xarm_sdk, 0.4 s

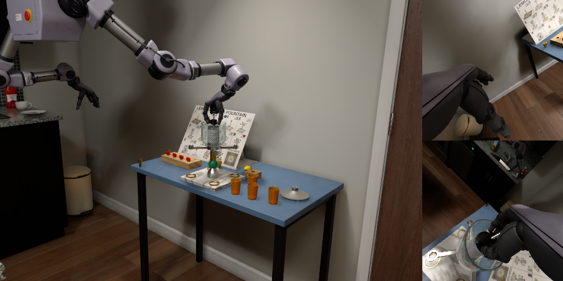R 493 -431 272, 1 0 -100, -19 98 0, 35, tips 15 22 124, 23 72 125, 5 72 125, -11 40 66, -27 38 59. L 346 344 270, 0 0 -100, -100 0 0, 96, tips 15 12 123, 26 -105 124, 5 -106 125, -16 -106 122, -40 -102 103. Base. Camera -674 -1414 562, 74 63 -24, 65 -76 1
right.set_servo_cartesian([492.6, -430.9, 272.4, -179.9, 0.5, -169.3])
right.set_gripper_position(308)
right.move_thumb(15.1, 22.1, 124.3)
right.move_index(22.7, 71.8, 125.4)
right.move_middle(5.0, 71.9, 124.9)
right.move_ring(-11.3, 40.3, 65.6)
right.move_little(-27.1, 37.8, 59.1)
left.set_servo_cartesian([346.3, 343.6, 269.6, -179.9, 0.1, -90.0])
left.set_gripper_position(850)
left.move_thumb(15.0, 12.0, 123.1)
left.move_index(25.9, -105.4, 124.4)
left.move_middle(5.0, -106.2, 125.3)
left.move_ring(-16.1, -106.3, 121.7)
left.move_little(-39.7, -102.0, 103.2)
base.move(0.0, 0.0, 0.0)

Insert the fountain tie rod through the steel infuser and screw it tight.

right.set_servo_cartesian([490.7, -431.2, 273.8, -179.9, -0.1, -166.6])
right.set_gripper_position(307)
right.move_thumb(15.0, 22.2, 124.3)
right.move_index(22.8, 72.4, 125.5)
right.move_ring(-11.5, 40.0, 65.2)
right.move_little(-27.3, 37.7, 58.5)
left.set_servo_cartesian([345.8, 343.8, 269.5, -180.0, 0.0, -90.0])
base.move(0.1, -0.2, 0.0)
